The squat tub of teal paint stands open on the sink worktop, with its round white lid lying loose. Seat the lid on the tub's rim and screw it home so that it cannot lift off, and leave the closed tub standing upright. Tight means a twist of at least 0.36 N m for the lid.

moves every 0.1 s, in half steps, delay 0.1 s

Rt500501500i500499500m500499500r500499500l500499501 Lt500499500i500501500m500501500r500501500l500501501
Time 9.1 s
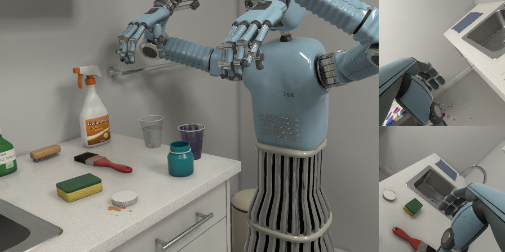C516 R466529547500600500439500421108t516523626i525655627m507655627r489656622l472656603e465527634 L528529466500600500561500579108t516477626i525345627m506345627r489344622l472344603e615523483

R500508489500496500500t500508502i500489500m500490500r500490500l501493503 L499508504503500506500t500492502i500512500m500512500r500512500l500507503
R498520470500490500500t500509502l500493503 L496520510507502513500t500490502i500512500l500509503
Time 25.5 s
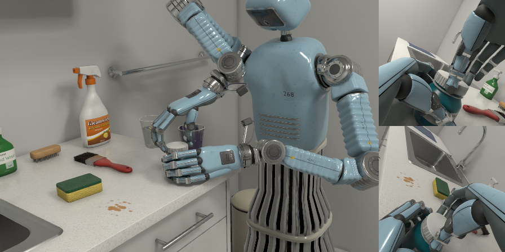C516 R490583502500600499400500493053t518564628i526633627m507632627r489630623l472648606e501499564 L488595502426534558566519573069t516452628i525366628m506367628r489369623l473370606e618611511

R501500496500586500500t501515497m500489499
R498500496501584501500t499515497i498489500
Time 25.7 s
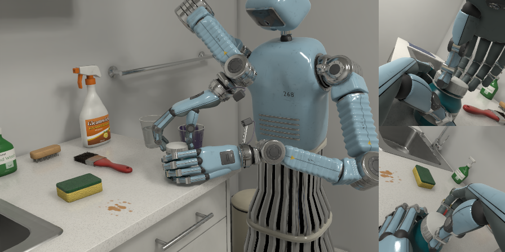C516 R490583501500600499403500525052t517564627i526633627m507632627r489630623l472648606e507504556 L488595502426534558566519573069t515452628i525367628m506367628r489369623l473370606e618611510

R498500496503574500500
R499500499500560500500
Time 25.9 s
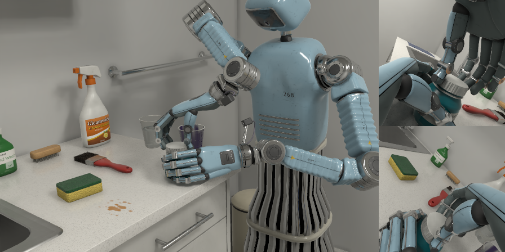C516 R490583500500600500414500551052t513564627i527632627m508633627r489630623l472648606e511512549 L488595503427534559567519572069t515452628i526367628m507367628r489369623l473370606e618610510

R500500503500534500500 Lt503486501i498515500m500508499
R500500503500512500500
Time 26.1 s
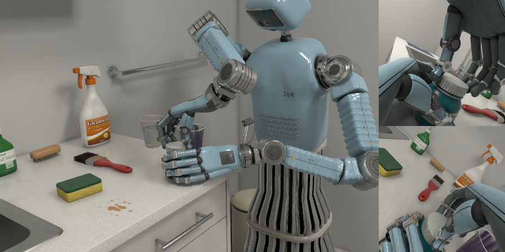C516 R490583500500600500421500562052t512564627i527632627m508633627r489630623l472648606e513516547 L488595503427534559567519572069t514452628i526367628m507367628r489369623l473370606e619610509

hold
hold
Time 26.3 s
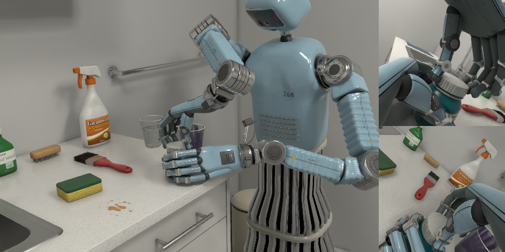C516 R490583500500600500421500562052t512564627i527632627m508633627r489630623l472648606e513516547 L488595503427534559567519572068t515452629i526368628m507367628r489370623l473370606e619609509

Rt505511499i498497500m499497500 Lt502490500i498511500m500506499r500503500
Rt502504500i499499500m500499500 Lt501497500i499504500m500502500r500501500
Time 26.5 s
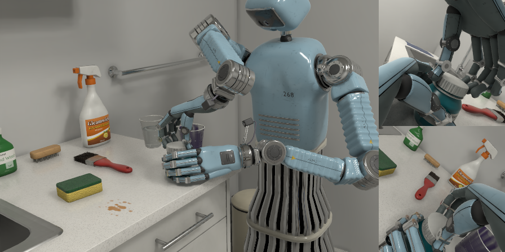C516 R490583500500600500421500562052t512564627i527633627m508634627r489630623l472648606e513516547 L488595503427534559567519571068t515452629i526368628m507367628r489370623l473370606e619609509

Rt500499499i500501500m500501500r500501500l500501500 Lt500501500i500499500m500499500r500499500l500499500
Rt500496500i500502500m500502500r500504500l500502501 Lt500503500i500497500m500497500r500496500l500496500
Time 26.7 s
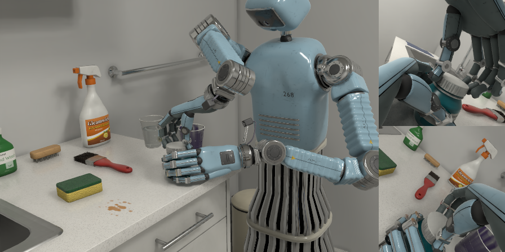C516 R490583500500600500422500562056t512562627i527635627m508635627r489630623l472649606e513516547 L488595502427534559567519572071t515454629i526366628m507366628r489369623l472369606e619610509

Rt500495500i500504500m500504500r500506500l500504500 Lt499504500i500495500m500495500r500494500l500495500
R499498501t502478500i499514500m499515500r500513499l501503499 Lt500513500i499488499m500486499r500486499l500482500
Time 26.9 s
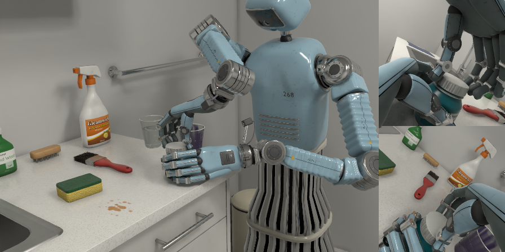C516 R490583500500600500422500563059t512561627i527636627m508637627r489634623l472652606e513517547 L488595502426534558566519573075t515456629i526364628m507364628r489366623l472366606e618610510

Rt503470499i498521500m499516500r500517499l501502498 Lt501515498i499488499m500488499
Rt503476499i498511500m499512500r500511499l500503498 Lt501510499i500493499m499493499r500491500l501492500
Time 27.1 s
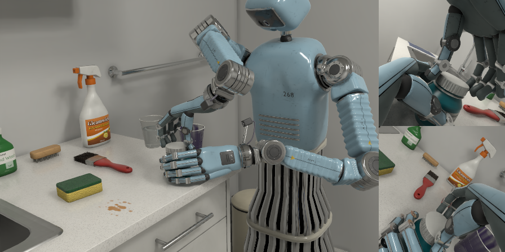C516 R490583500500600500422500563096t514539627i526653627m507650627r489647622l474650607e513517547 L488595502426534558566519573098t516467628i525353627m507353628r489355622l472350606e618611510

Ri499500500m499502500r500504500 Li500499500l500499500
Rt502494499i499492500m499496500r500498500 Ll500499500
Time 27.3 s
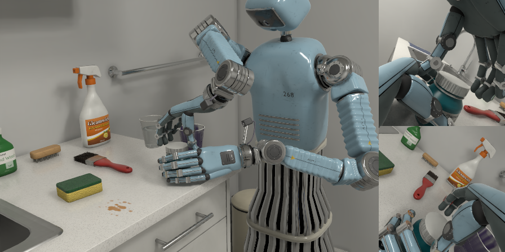C516 R489583500500600500423500563099t515536627i525650627m507651627r489648622l473654605e513517547 L488595502426534558565519573099t516469628i525353627m506353627r489353623l473351606e618611510

Rt502494499i500494500m500493500
Rt502496498l499501499
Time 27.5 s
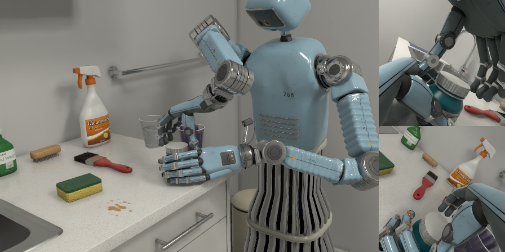C516 R489582500500600500423500563095t516535628i525647627m506648627r489647622l473654605e513516547 L488596502426534558565518573099t516469628i525353627m506353627r489352623l472349606e618611511

Rt501496498l500499501
Rt501498498l500497501
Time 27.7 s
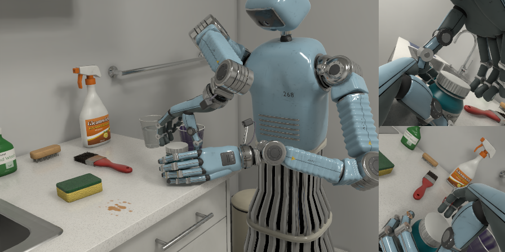C516 R489582500500600500423500563094t516535627i525646627m507645627r489647622l473652606e512516547 L488596502426533558565518573098t516468628i525353627m506353627r489352623l472349606e618611511

R501496499t501499499l501493503 L497498506
R501482499t502504500l500496501
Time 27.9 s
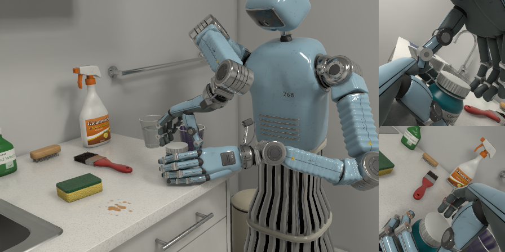C516 R489582500500600500422500563094t516535629i525646627m507645627r489647622l473647608e512516547 L488595502426533558565519573099t516468628i525353627m506353627r489352623l472349606e618611511

R503464500t503507498l499500498
R504442504t503507498l499502498
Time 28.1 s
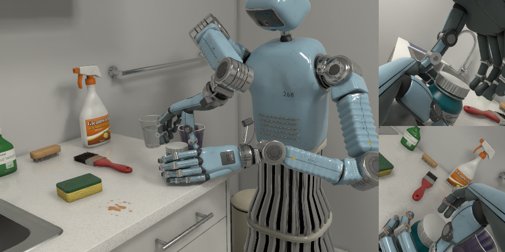C516 R490577500500600500422500563087t519542628i525646627m507645627r489647622l473648607e513515547 L488595502426534558566519573099t516469628i525353627m506353627r489352623l472349606e618611511

R504428510t500498499e516452518 L501496501
R508426521t498490498e522438524 L508480494
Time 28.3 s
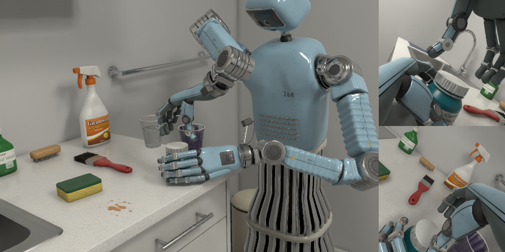C516 R490569502500600500422500563086t519543628i525646627m507645627r489647622l472649606e514510549 L488595502426534558566519573099t516469628i525353627m506353627r489352623l472349606e618611511

R512428528t497489498 L518462487
R513438529t498492499 L536452474
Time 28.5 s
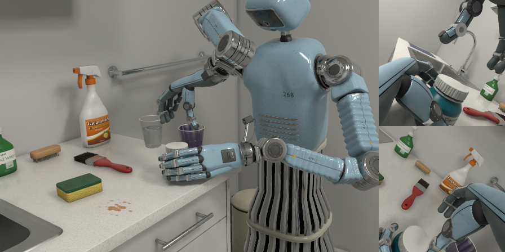C516 R491563504500600500422500563091t517538627i525646627m507645627r489647622l472649606e516503553 L490591501426534558566519573099t516469628i525353627m506353627r489352623l472349606e619609508

R512450528e508458527 L553454459e554448455
R509462522e513464521 L565470449
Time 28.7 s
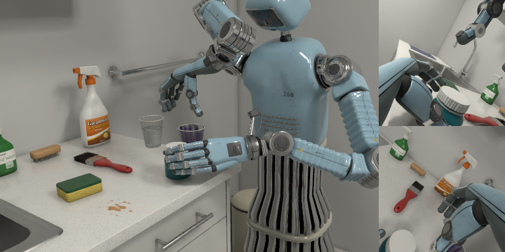C516 R493556508500600500422500563095t516533627i525646627m507645627r489647622l472649606e516498556 L497585495426534558566519573099t516469628i525353627m506353627r489352623l472349606e625604504

R507474515e512476514 L570490447
R503488508e507488507 L557500455
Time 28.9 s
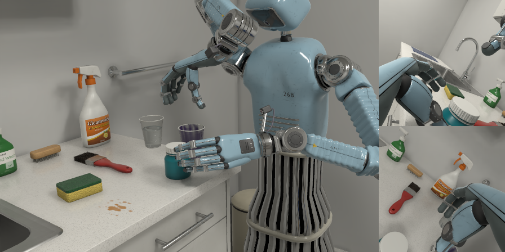C516 R494555509500600500422500563096t516533626i525646627m507645627r489647622l472649606e517495558 L503585490426534558566519573099t516469628i525353627m506353627r489352623l472349606e634597500

L540502467
L521502484
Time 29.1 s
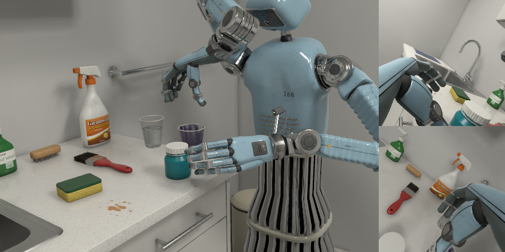C516 R494554509500600500422500563096t516533626i525646627m507645627r489647622l472649606e518495558 L508585486426534558566519573099t516469628i525353627m506353627r489352623l472349606e639592499

hold
hold
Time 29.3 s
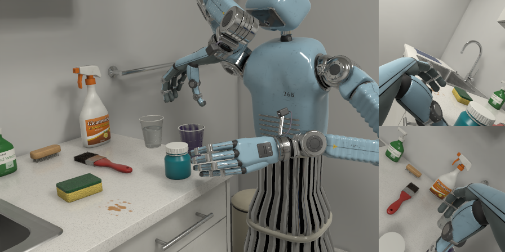C516 R494554509500600500422500563096t516533626i525646627m507645627r489647622l472649606e518495558 L509585486426534558566519573099t516469628i525353627m506353627r489352623l472349606e640591499

L499500501
hold
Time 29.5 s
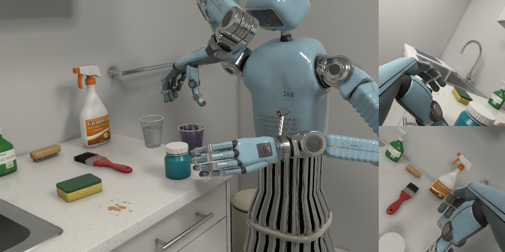C516 R493554509500600500422500563096t516533626i525646627m507645627r489647622l472649606e518495558 L509585486426534558566519573099t516469628i525353627m506353627r489352623l472349606e640591499

hold
hold
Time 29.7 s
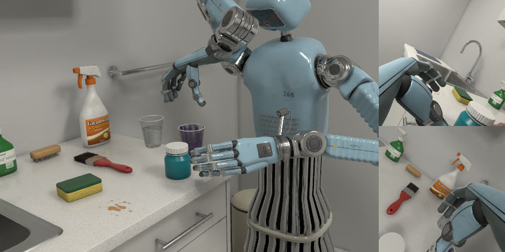C516 R493554509500600500422500563096t516533626i525646627m507645627r489647622l472649606e518495558 L509585486426534558566519573099t516469628i525353627m506353627r489352623l472349606e640591499

hold
hold
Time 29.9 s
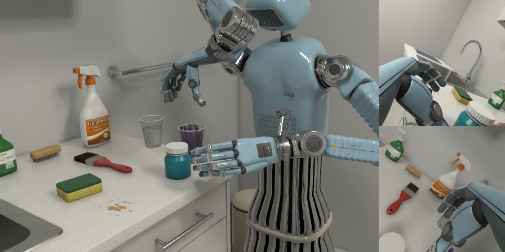C516 R493554509500600500422500563096t516533626i525646627m507645627r489647622l472649606e518495558 L509585486426534558566519573099t516469628i525353627m506353627r489352623l472349606e640591499

hold
hold
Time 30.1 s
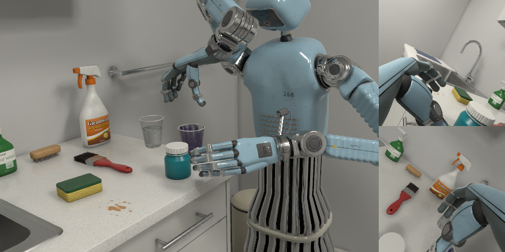C516 R493554509500600500422500563096t516533626i525646627m507645627r489647622l472649606e518495558 L509585486426534558566519573099t516469628i525353627m506353627r489352623l472349606e640591499

done
